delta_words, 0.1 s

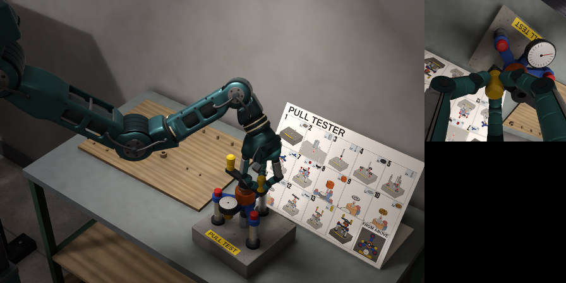R 109 1023 1171, 2 100 0, -77 2 64, 14, tips 0 -15 151, 12 7 151, -14 8 151. Base. Camera 1271, -1 61 79, 100 1 0

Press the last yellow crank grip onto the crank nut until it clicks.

R left 1 down 2 away 1 tipleft 1 open 16t500531480i464478468m536478469 B500500500
